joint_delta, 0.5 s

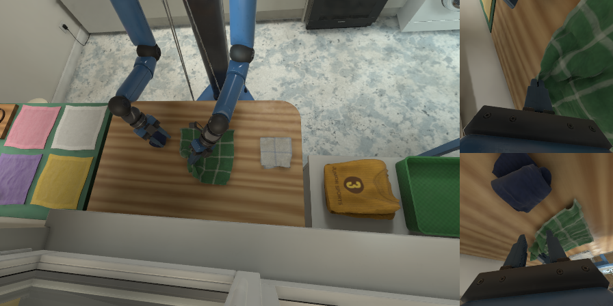R joints 3 3 105 25 -94 -57, 500 -140 222, 23 41 -88, -87 50 1, 40. L joints -13 8 86 34 -58 42, 582 -6 199, 46 -59 -66, -41 52 -75, 2. Torso joints 673. Base. Camera 812 276 1028, -31 -14 -94, -8 99 -12

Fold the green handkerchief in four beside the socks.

L505493515441442529501 B500500500
